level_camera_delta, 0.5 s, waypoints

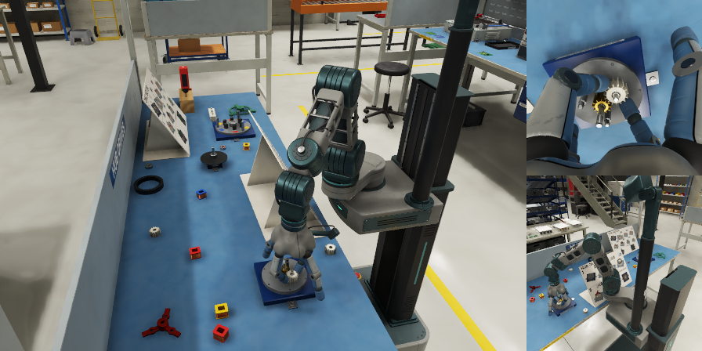R 70 745 727, 0 100 0, -74 0 -67, 27, tips 0 -22 157, 97 0 156, 0 24 157, -97 0 156. Base. Camera 1656, 0 53 85, 100 0 0

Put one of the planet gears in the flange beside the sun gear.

R500500500500500500515t500491500i508500496m500508500r492500496 B500500500
